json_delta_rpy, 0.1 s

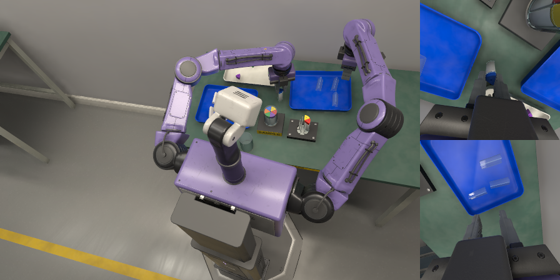R 609 -224 152, 0 0 -100, 100 -2 0, 34. L 525 4 76, -1 2 -100, -47 88 2, 18. Base. Camera -252 -227 1257, 35 31 -88, 37 -91 -17

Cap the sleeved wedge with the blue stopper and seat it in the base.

{"left": {"position": {"x": -4.9, "y": -5.1, "z": 15.7}, "rotation": {"roll": -0.1, "pitch": -0.4, "yaw": 7.0}, "grip": 0.09}}
